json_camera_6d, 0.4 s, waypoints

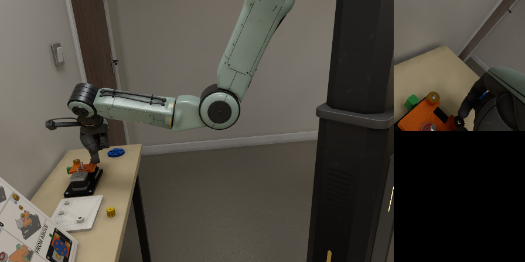R -323 96 959, 6 93 36, -26 -34 90, 5, tips 17 40 128, 24 73 130, 8 54 76, -14 51 68. Base. Camera 1313, -6 -93 -36
{"arm": {"position": [-0.323, 0.096, 0.959], "rotation": [-0.963, 0.151, -0.225, -0.264, -0.338, 0.903], "gripper": 0.005, "thumb": [0.017, 0.040, 0.128], "index": [0.024, 0.073, 0.130], "middle": [0.008, 0.054, 0.076], "ring": [-0.014, 0.051, 0.068]}, "base": [0.000, 0.000, 0.000]}

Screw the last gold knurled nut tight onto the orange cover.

{"arm": {"position": [-0.323, 0.097, 0.959], "rotation": [-0.940, 0.176, -0.292, -0.335, -0.325, 0.884], "gripper": 0.012, "thumb": [0.020, 0.034, 0.129], "index": [0.023, 0.079, 0.130], "middle": [0.008, 0.053, 0.083], "ring": [-0.014, 0.050, 0.073]}, "base": [0.000, 0.000, 0.001]}
